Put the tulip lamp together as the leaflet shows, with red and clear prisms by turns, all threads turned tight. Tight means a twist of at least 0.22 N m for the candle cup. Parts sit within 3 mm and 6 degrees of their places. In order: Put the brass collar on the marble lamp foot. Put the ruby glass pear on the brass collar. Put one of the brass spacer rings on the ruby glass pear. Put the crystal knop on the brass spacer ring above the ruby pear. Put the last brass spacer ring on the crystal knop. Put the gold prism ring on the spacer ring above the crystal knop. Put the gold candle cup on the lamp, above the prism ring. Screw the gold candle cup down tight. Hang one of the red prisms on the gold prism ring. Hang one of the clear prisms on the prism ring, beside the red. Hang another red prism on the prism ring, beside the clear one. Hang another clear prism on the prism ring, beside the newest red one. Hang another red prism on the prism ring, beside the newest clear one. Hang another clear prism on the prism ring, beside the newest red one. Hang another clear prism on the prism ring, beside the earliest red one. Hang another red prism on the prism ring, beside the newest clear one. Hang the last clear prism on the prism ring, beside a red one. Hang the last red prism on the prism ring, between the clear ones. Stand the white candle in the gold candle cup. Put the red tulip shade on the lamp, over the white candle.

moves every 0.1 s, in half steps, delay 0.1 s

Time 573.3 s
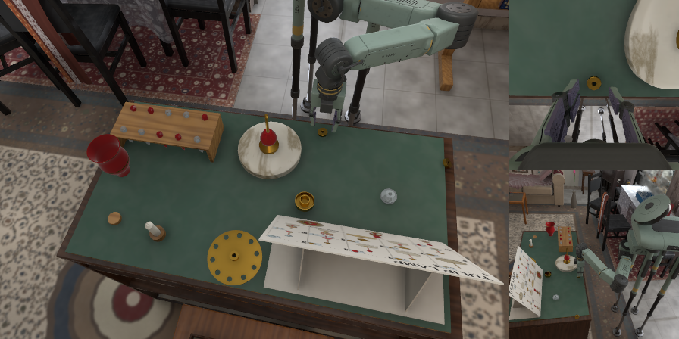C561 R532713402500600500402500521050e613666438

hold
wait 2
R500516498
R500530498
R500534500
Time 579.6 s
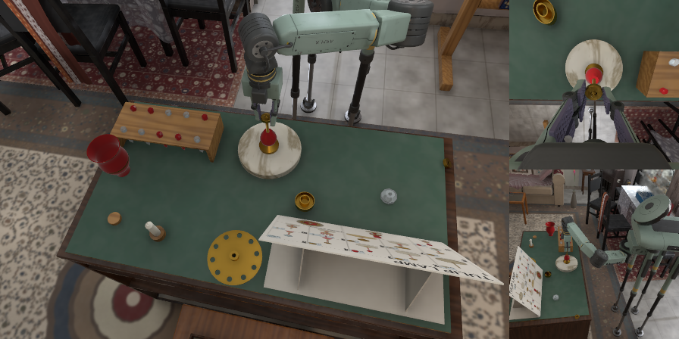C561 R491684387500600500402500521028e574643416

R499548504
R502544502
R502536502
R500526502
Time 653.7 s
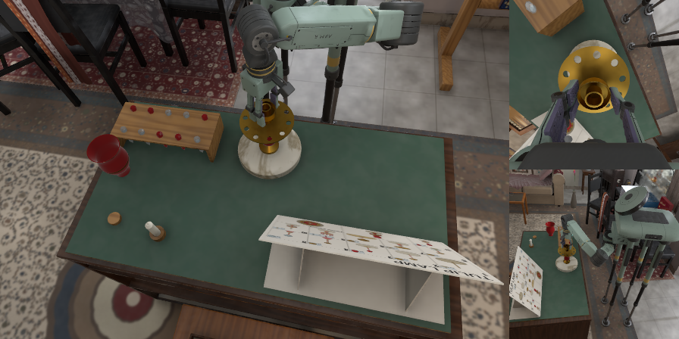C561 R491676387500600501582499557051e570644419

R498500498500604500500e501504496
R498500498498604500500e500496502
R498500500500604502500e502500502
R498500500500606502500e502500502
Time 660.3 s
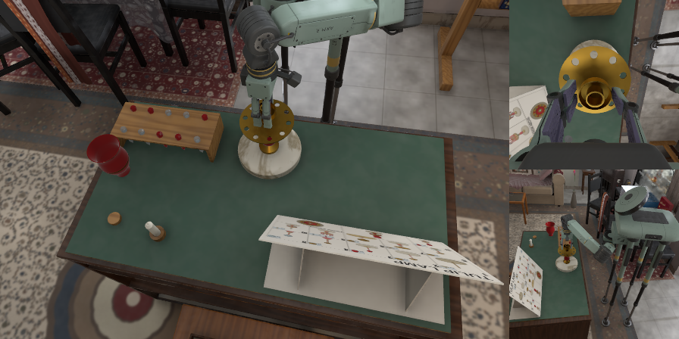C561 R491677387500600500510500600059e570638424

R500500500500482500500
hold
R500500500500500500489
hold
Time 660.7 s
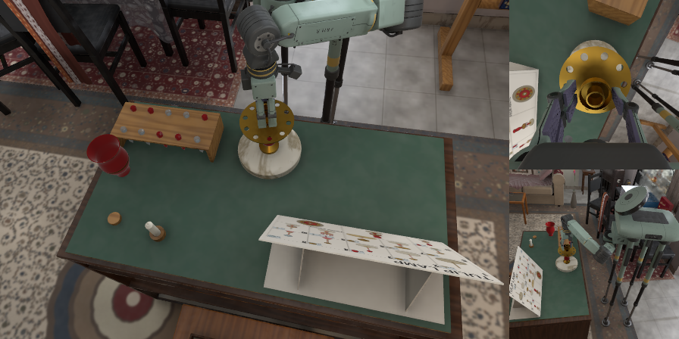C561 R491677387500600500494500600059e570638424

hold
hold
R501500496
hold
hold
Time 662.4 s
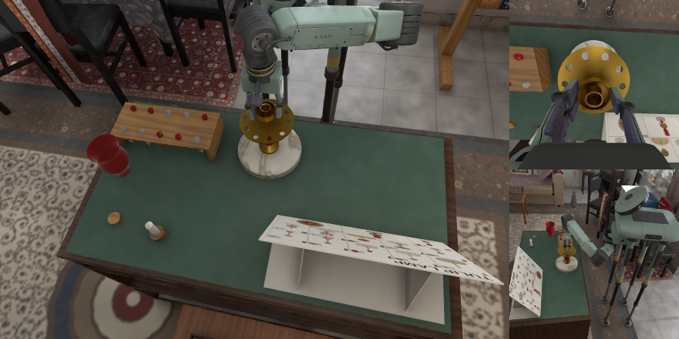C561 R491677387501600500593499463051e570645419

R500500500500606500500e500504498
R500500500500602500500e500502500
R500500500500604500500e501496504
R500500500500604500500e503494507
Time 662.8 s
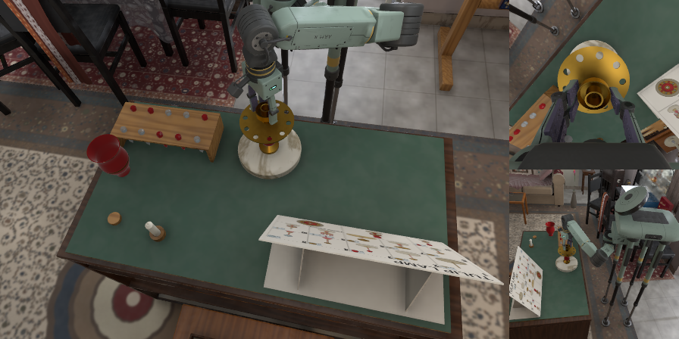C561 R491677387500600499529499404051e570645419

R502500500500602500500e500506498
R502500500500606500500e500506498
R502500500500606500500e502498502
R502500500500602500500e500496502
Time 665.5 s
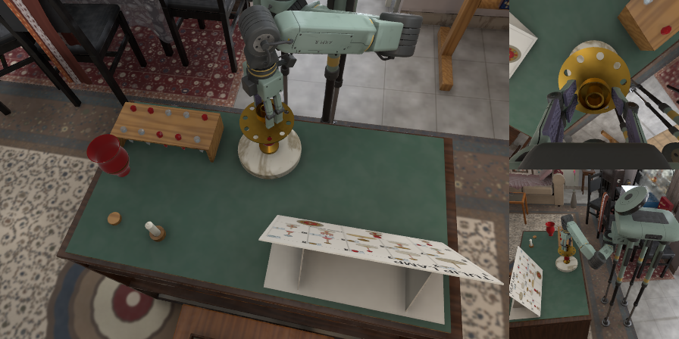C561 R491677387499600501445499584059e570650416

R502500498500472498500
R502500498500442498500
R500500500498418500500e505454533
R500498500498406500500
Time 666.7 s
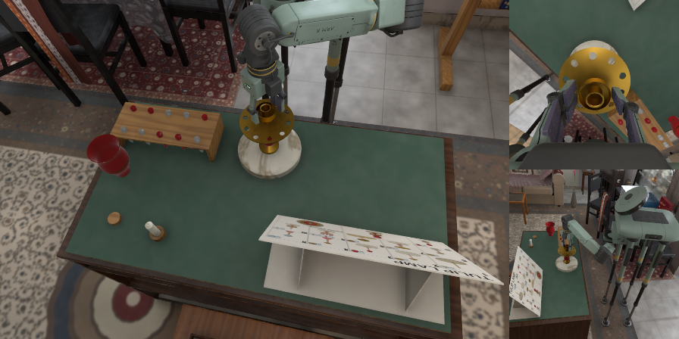C561 R491677387500600500442500419059e571638424

R498500500500400500500e500498500
R500500500500400500500e500502498
R500500500500398500500e501508494
R498500500500396500500e499506494
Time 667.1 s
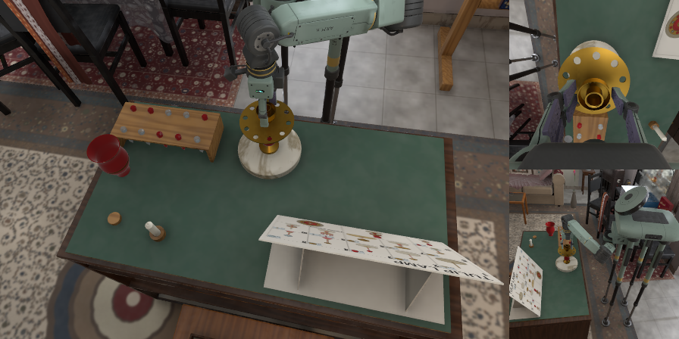C561 R491677387500600500515500401059e571639424

R498502500500398500500e498496502
R500500500500400500500e500498502
R500500500500398500500e500500500
R500500498500398500500e498498500
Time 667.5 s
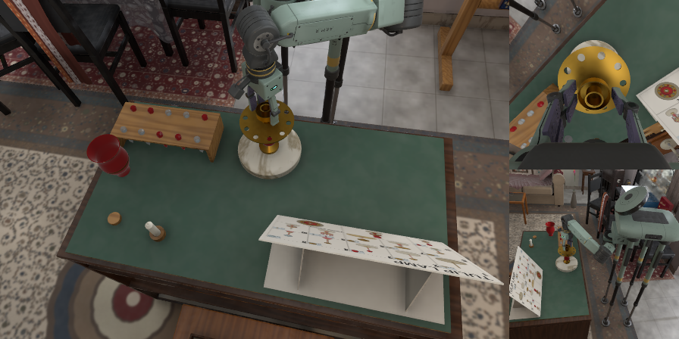C561 R491677387500600500574500432059e570638424

R500500498500398500500e498502498
R500500500500398500500e499506494
R500500500500398500500e498496502
R500500500500400500500e498496502
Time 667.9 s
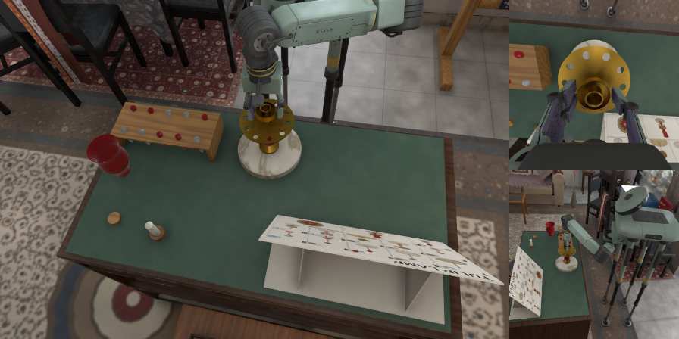C561 R491677387500600500599500514059e570638424

R500500500500400500500e499504496
R500500498500400500500e499502496
R500500498500400500500e500496502
R502500500500398500500e500498502
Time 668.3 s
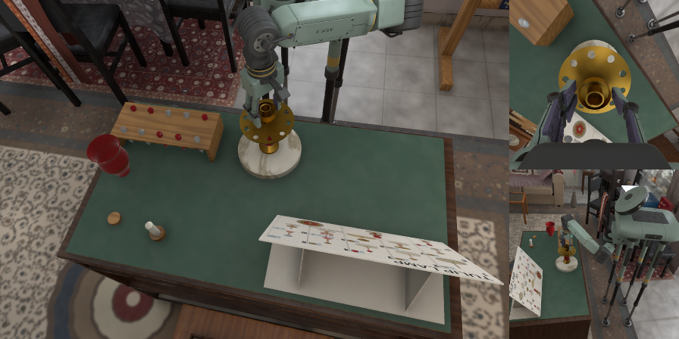C561 R491677387500600500569500573059e570638424

R502500500500408500500e500498502
R500500500500422500500e500502500
R500500500500448500500e499506496
R500500500500480500500
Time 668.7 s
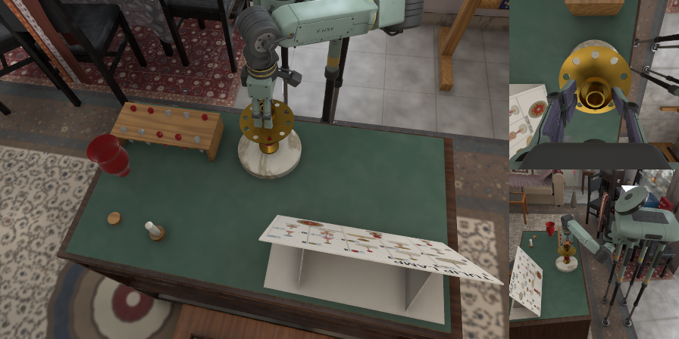C561 R491677387500600500511500599059e571639424

hold
R500500500500500500486
hold
hold
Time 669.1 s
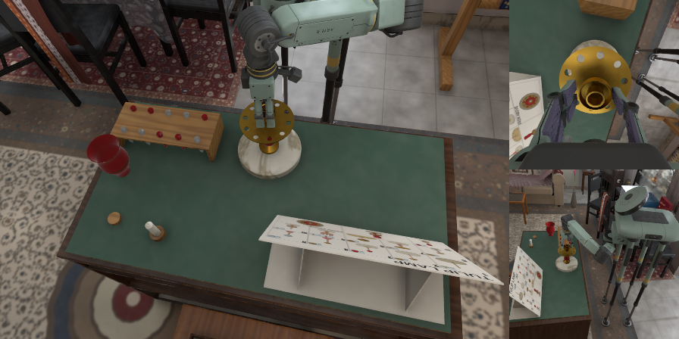C561 R491677387500600500506500600057e571639424

hold
hold
hold
hold
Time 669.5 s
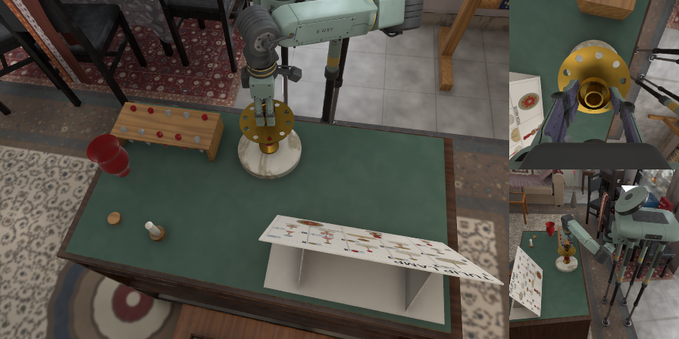C561 R491677387500600501507499600051e571639424

hold
R501500496500534500500
R499500496500568500500
R499500496500588500500
R498500498500598500500e497524481
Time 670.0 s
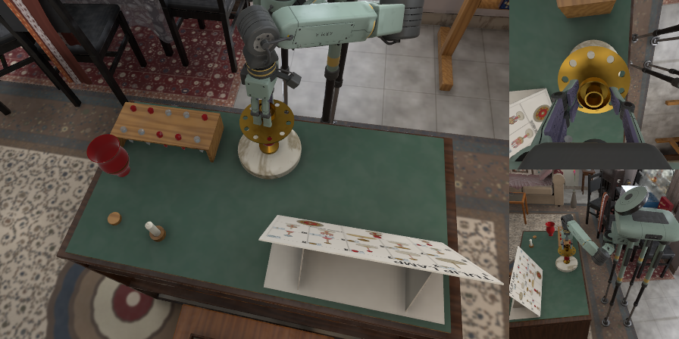C561 R491677387500600501547499588051e570645419

R498500498500602500500e498500498
R498500498500602500500e499492504
R498500498500606500500e500502498
R498500500500606500500e500502498
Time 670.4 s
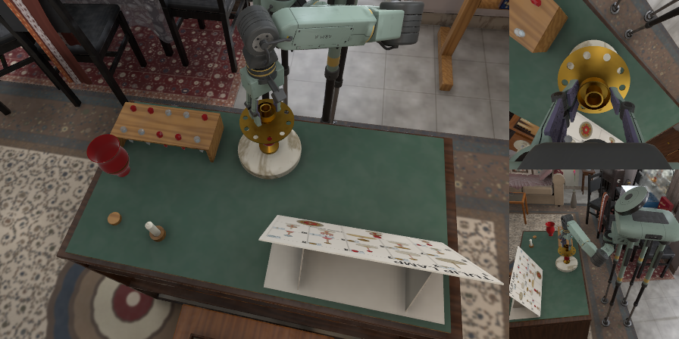C561 R491677387501600500596499529051e570645419

R498500500500604500500e500496502
R498500500500606500500e500498502
R500500500500604500500e500500500
R500500502500604500500e502502500
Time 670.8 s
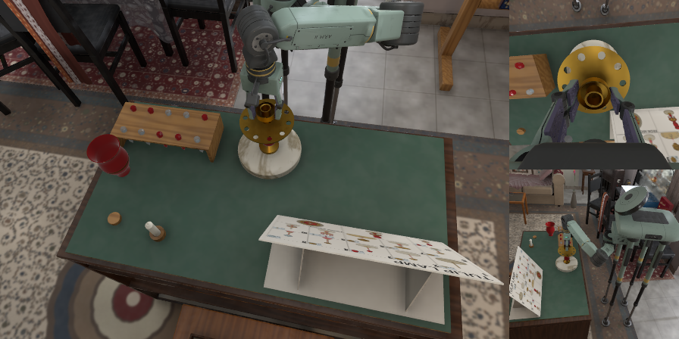C561 R491677387500600500588499452051e570645419

R500500502500602500500e500502500
R500500502500604500500e500500500
R500500502502604500500e501494504
R502500502502600500500e500502500
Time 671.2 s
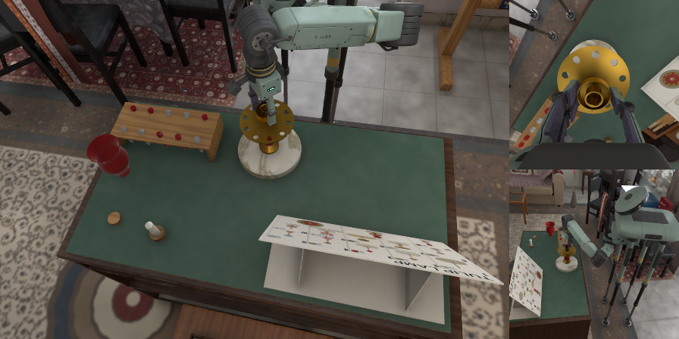C561 R491677387500600499527499404051e570645419

R502500500500602500500e501508496
R502500500500602500500e502498502
R502500500500604498500e501492506
R504500501500604498500e498504498
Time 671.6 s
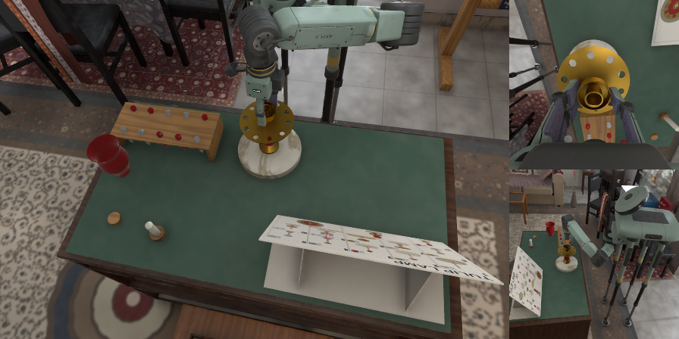C561 R491677387500600499451499413051e571645419

R504500501500602498500e500504498
R504500499500600498500e500496502
R504500499500602498500e500496502
R504500499500602498500e500498500
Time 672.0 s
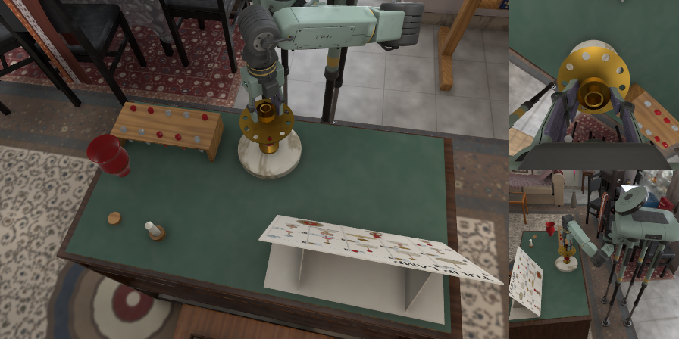C561 R491677388499600500404499473051e571645419

R504500499500592498500e500502498
R503500496500584498500e498500498
R503500496500572498500e499492504
R503500496498560500500e501492506
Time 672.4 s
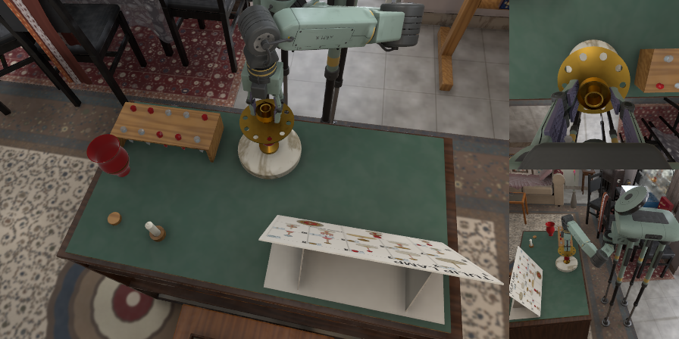C561 R491677388499600501407499536051e571645419

R503500496498546500500
R503500496498534498500
R503500496500520498500
hold
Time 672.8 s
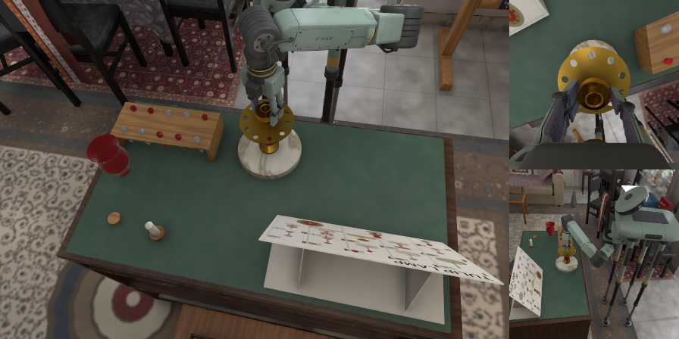C561 R491677387500600501419499559051e570647418

R502500498498502500500
Re501496504
hold
hold
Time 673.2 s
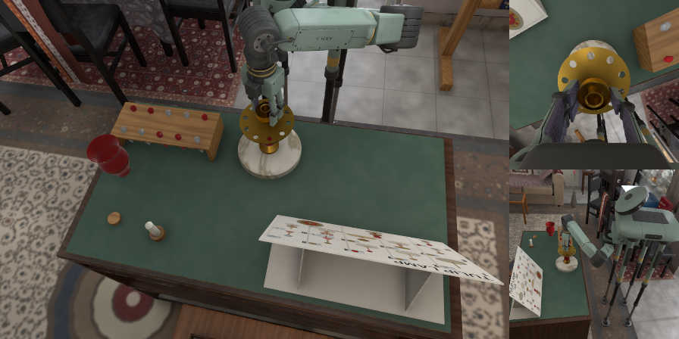C561 R491677387499600500420499559051e571646418

R502500498500510500500
R502500498500520500500
R502500498500524500500
R502500498500522500500
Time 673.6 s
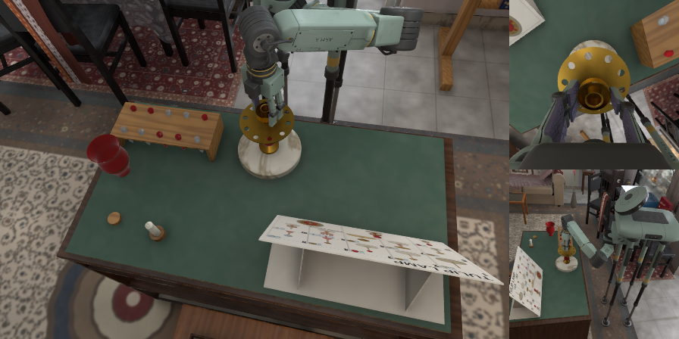C561 R491677387499600501427499568051e570648417

R502500498500514500500
hold
hold
R500500500500500500500
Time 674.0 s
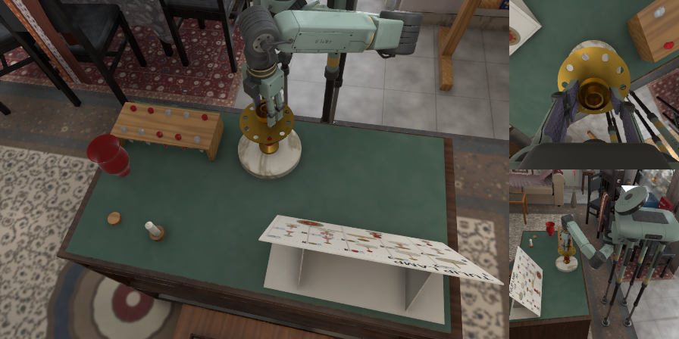C561 R491677387499600501431499572051e570649416

hold
hold
hold
R500500500500500500516
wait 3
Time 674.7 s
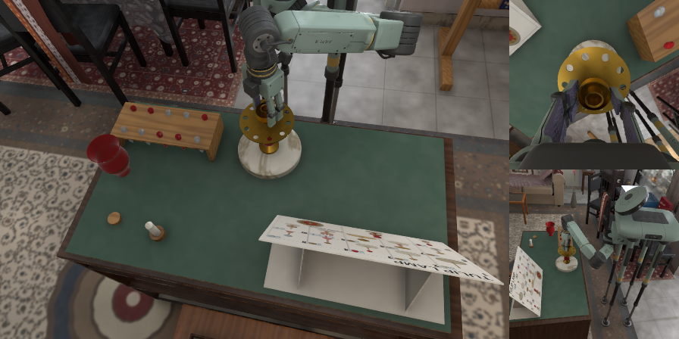C561 R491677387499600501431499572062e570649416

hold
hold
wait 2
R502482498
R503464496
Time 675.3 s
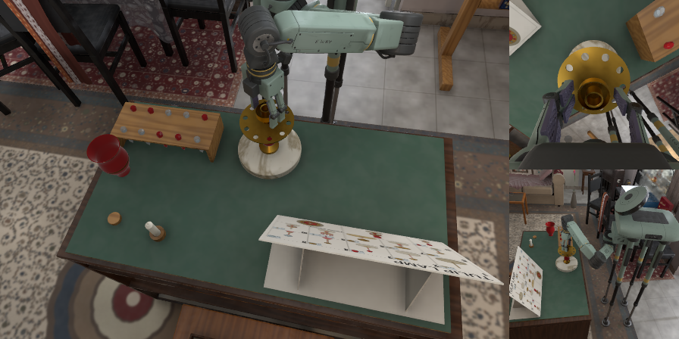C561 R491677387499600501431499572067e570649416

R500454498
R500452500500502498500
R500464500
R500476500
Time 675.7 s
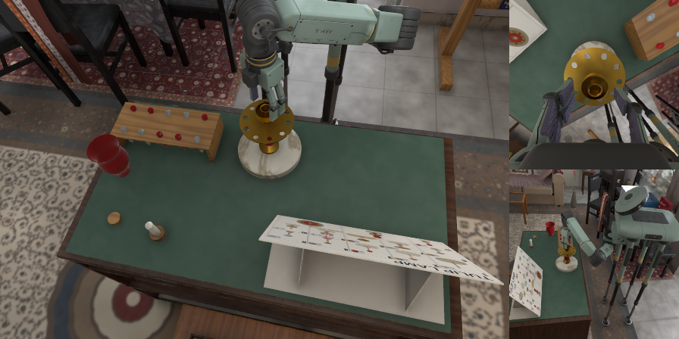C561 R491666387500600501431500573067e567644416

R500488500
hold
hold
hold
B499497500
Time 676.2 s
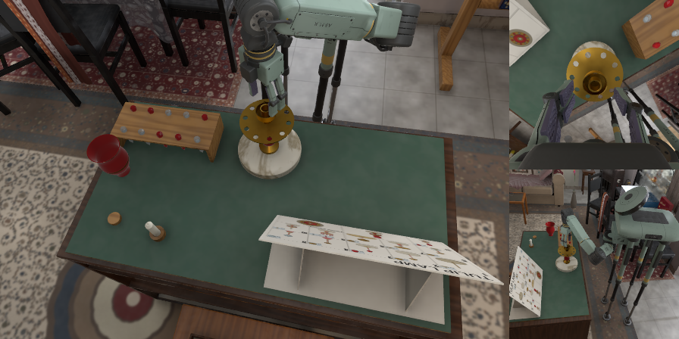C561 R491665387500600501431500573067e567643416

B499492500
B498485500
B496480499
B495475499
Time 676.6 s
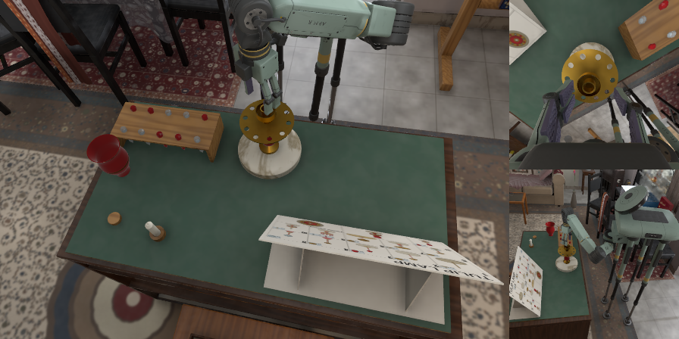C561 R486665390500600501431499573067e562643419

B495470500
B495466500
B494463499
B493462499
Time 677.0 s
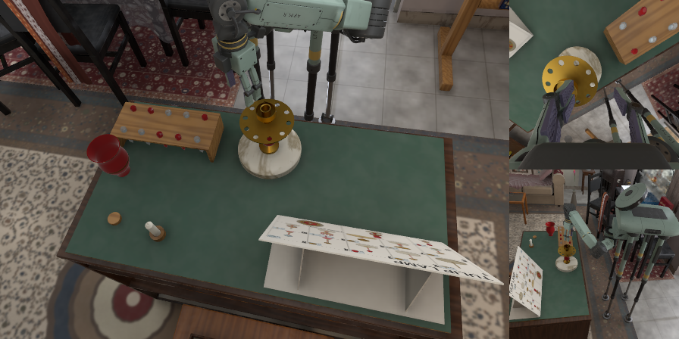C561 R471665399500600501432500573067e549643427

B493460499
B493460499
B493460499
B493461499
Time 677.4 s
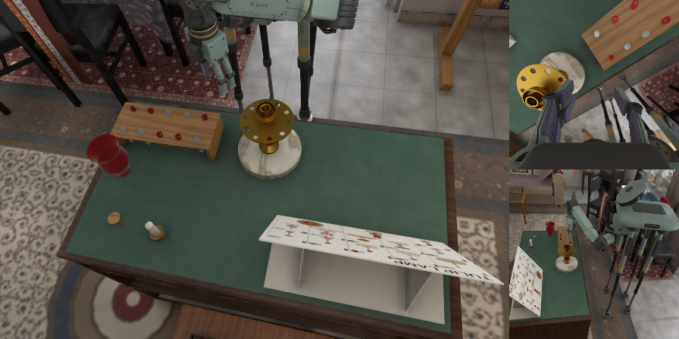C561 R456665409500600501432500573067e533643437

B493463500
B494467500
B495469499
B496474499
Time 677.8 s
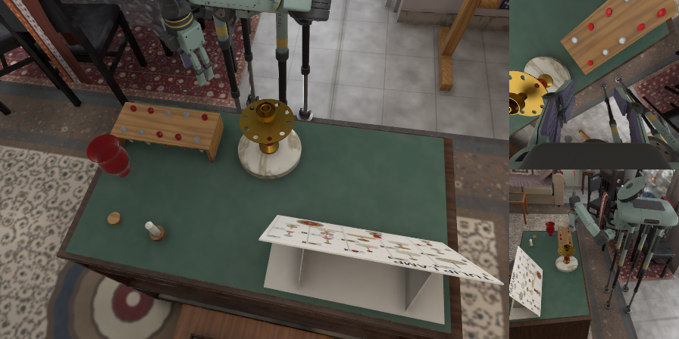C561 R444665416500600501432500573067e520643445

B496479500
B497484500
B498490500
hold
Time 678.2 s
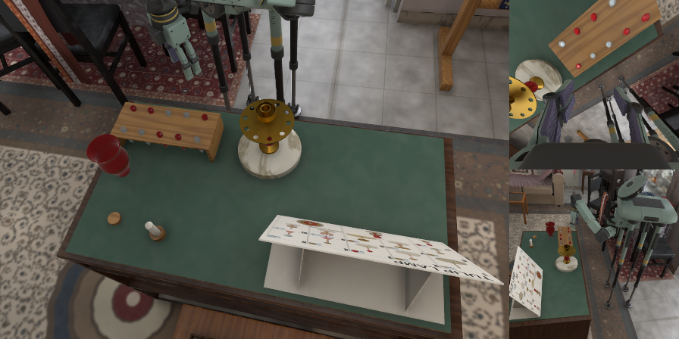C561 R438665421500600501432500573067e513643449

hold
hold
hold
hold
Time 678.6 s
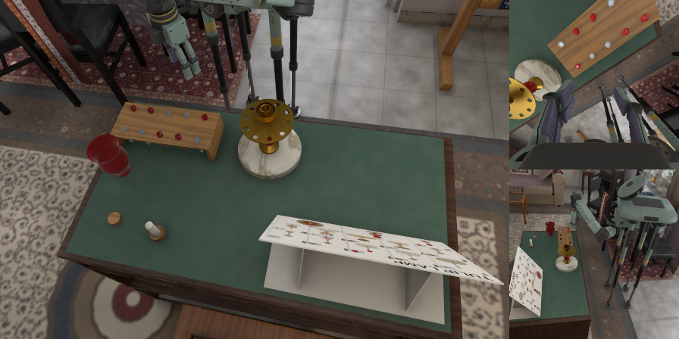C561 R438665420500600501432500573067e513643449

R505500491500494500469
R511502481500486500500
R514512476500478500500
R514524472500470500500
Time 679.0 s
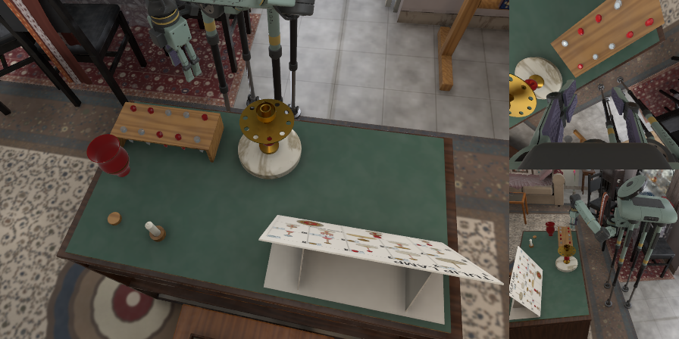C561 R440666417500600501425500566052e514643450

R514534474500466500500
R511540481498466500500
R510542485498464500500
R508540485500464500500e510500512
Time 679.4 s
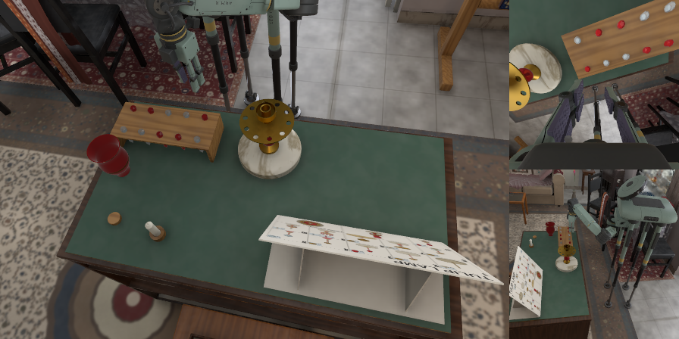C561 R442674412500600501410500544036e517645451

R508538485500464500500
R508538485498464500500
R506540489498464500500
R505542493500466500500
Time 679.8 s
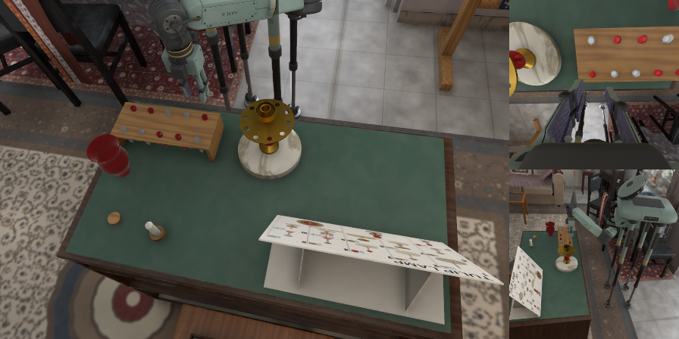C561 R444683409500600500402500518036e519646453

R503544494500466502500
R503542496498468500500
R502534498498476500500
R500526498500482500500
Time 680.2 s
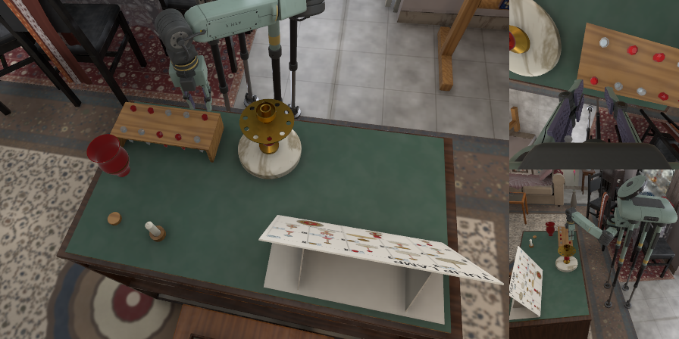C561 R444693408500600500400500493036e520647454

R500522500500486500500
R500518500500490500500
R500510500500494500500
R500502500
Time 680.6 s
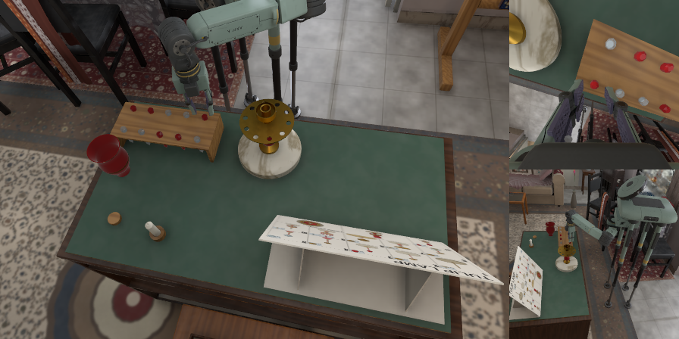C561 R444696408500600500401500486036e521648454

hold
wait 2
R500512500
R498526500
R498530500500500502500
